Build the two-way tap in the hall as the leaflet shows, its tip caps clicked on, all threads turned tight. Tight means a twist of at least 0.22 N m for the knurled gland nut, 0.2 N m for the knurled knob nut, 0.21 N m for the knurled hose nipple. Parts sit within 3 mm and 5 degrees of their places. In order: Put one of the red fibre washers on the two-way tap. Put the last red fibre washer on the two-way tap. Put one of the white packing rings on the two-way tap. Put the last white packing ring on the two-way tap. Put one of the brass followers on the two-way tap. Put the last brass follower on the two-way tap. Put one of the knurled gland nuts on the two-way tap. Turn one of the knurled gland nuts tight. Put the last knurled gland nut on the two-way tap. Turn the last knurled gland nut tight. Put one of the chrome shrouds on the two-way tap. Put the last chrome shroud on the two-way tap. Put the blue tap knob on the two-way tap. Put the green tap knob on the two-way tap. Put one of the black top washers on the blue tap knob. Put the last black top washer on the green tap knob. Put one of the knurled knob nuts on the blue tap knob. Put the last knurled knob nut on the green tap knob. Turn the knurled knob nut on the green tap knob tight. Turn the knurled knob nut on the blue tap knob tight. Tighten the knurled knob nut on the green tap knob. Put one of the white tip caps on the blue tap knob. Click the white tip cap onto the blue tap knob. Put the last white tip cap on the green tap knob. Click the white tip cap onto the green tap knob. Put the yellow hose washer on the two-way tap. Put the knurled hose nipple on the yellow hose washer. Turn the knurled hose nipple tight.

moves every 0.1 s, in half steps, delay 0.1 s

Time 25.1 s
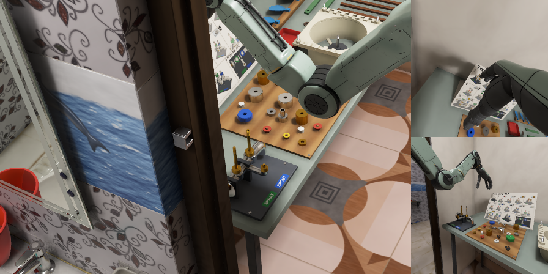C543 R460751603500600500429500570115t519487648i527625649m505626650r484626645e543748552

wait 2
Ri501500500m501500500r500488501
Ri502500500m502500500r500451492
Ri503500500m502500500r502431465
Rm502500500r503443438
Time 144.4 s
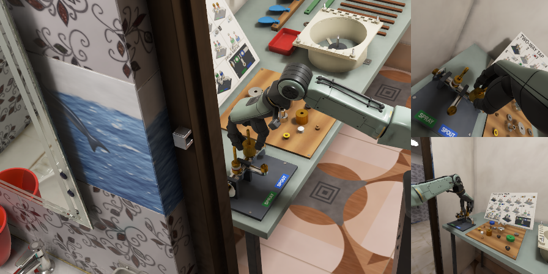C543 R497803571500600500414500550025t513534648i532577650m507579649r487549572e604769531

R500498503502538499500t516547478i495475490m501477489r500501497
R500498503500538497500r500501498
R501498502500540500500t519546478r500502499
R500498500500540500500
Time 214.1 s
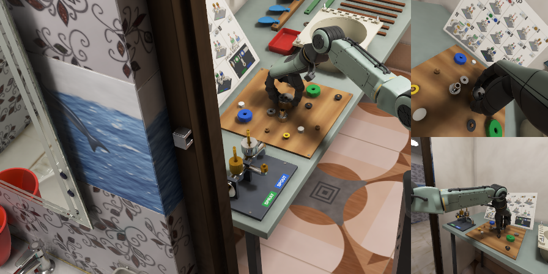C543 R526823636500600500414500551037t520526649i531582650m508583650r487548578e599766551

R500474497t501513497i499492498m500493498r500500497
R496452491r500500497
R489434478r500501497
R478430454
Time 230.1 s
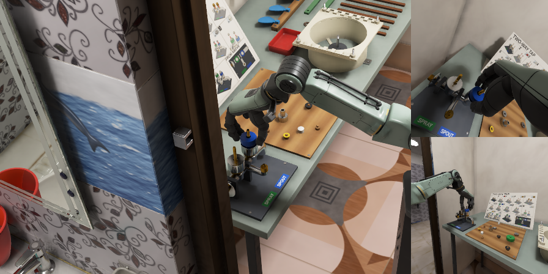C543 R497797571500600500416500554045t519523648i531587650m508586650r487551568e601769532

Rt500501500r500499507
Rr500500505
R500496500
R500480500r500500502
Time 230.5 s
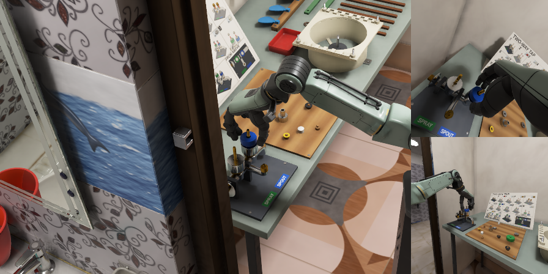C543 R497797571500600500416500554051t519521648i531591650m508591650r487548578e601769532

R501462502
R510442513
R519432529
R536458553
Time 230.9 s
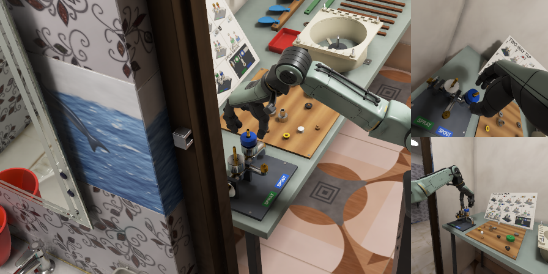C543 R498789572500600500416500554050t519522648i531591650m508591650r487548580e599768533

R553494575
R559516586
R559526586
R559532583500502500500
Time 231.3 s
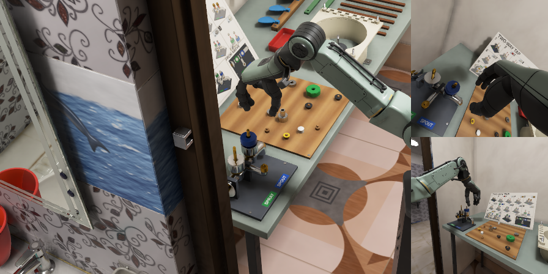C543 R508785587500600500415500553050t519522648i531591650m508591650r487548580e600768536

R558532582
R555534581
R556534583
R558532582
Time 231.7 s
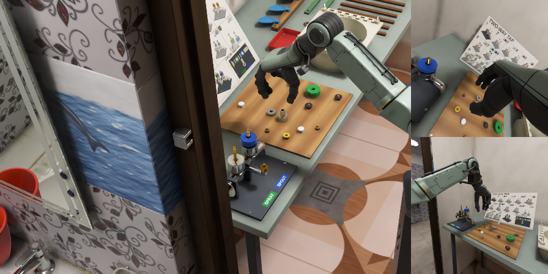C543 R521792606500600499416500554050t519522648i531591650m508591650r487548580e604769537

R556532583502502499500
R556534583
R558534582
R558532582
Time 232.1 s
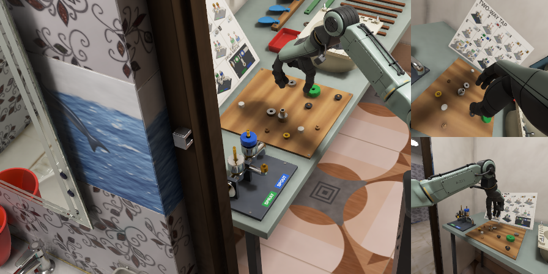C543 R533800625500600499416500554050t519522648i531591650m508591650r487548580e605768543

R554534577
R544542562
R530550545502502499500
R517548523
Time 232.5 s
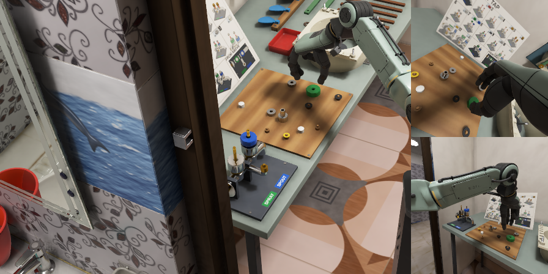C543 R545808641500600499416500554050t519522648i531591650m508591650r487548580e605766551

R506538508
R501520502
hold
R499500498
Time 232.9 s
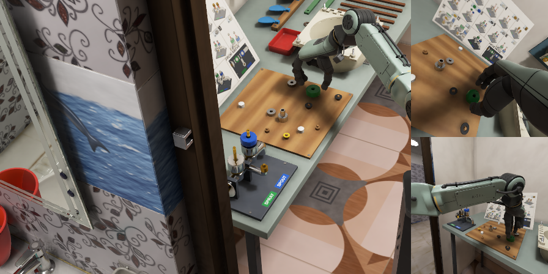C543 R548817645500600500417500555050t519522648i531591650m508591650r487548580e605766552

hold
hold
hold
R502512499
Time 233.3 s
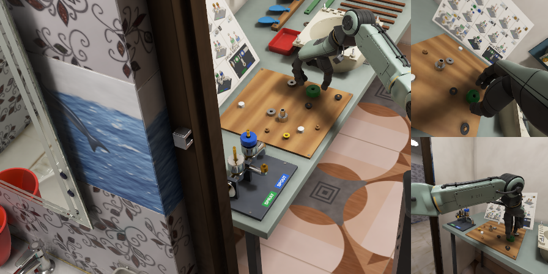C543 R547817645500600500417500555050t519522648i531591650m508591650r487548580e605766552

R502524499
R500526500
R500524500
R500520500
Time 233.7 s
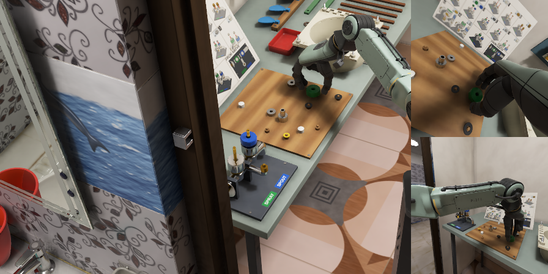C543 R547821645500600500417500555050t519522648i531591650m508591650r487548580e605766552

R500512500
R500506500
hold
hold
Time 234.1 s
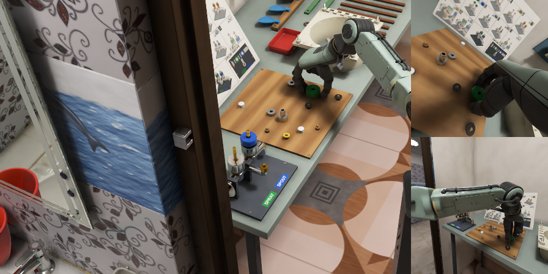C543 R547824645500600500417500555050t519522648i531591650m508591650r487548580e605766552

hold
Rt500503500i500496500m500495499
Rt500505500i500495500m500494499
Ri500495500m500494500
Rt500504500i500494500m500495500
Rt500503500i500494500m500495500
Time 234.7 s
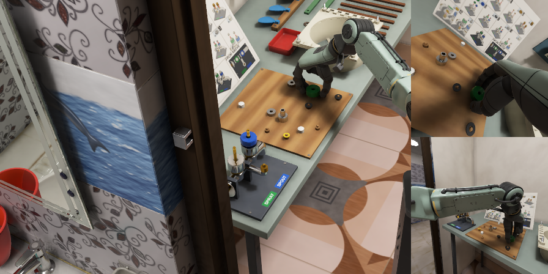C543 R547824645500600500417500555041t519526648i531586650m508586650r487548580e605766551

Rt500503500i500494500m500495500
Rt500502500i500499500m500499500
Rt501507499i499498499m500498499r500500498
Rt501512497i499496498m500496498r500500496
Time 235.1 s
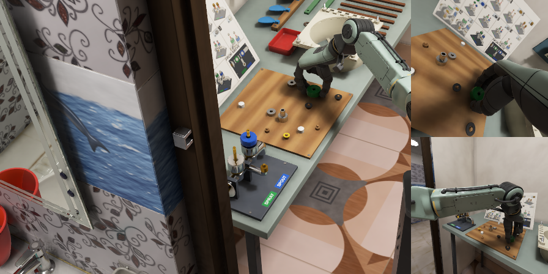C543 R547824645500600500417500555037t519526649i531581650m508582650r487548580e605766551

R500498500t501513497i499494498m500495498
R500488500t501513498i499493499m500494498r500500496
R500476497r500500497
R494454489r500500497
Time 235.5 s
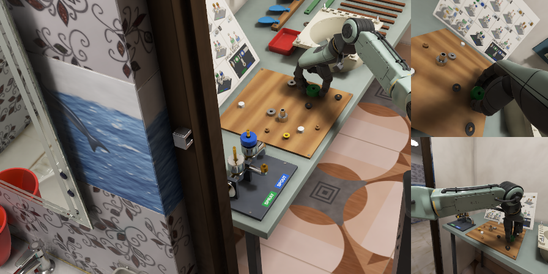C543 R547823645500600500417500555035t520528648i531582650m508582650r487548575e605766551

R485436479r500501497
R470434455
R456442433t500512497r500501497
R449450424
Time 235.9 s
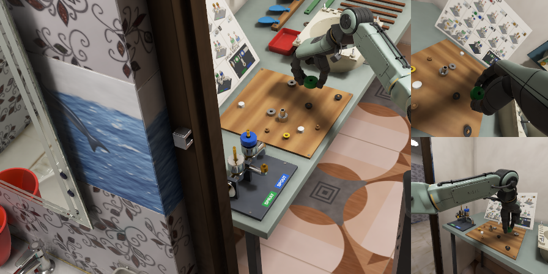C543 R544810639500600500417500555035t520528649i530582650m508582650r487549571e605767548

R445456422r500501497
R443458420498498501500
R445458419
R445458419r500501499
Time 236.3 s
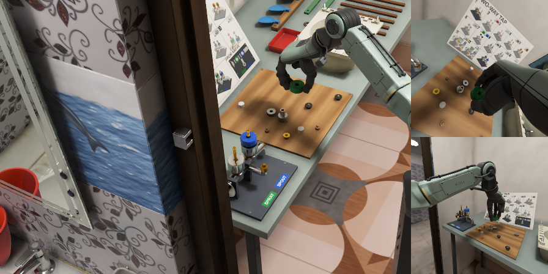C543 R530799619500600501416500555035t519528648i530581650m508582650r487550568e605769539

R445456419
R445456419
R445460419
R442464418498498501500
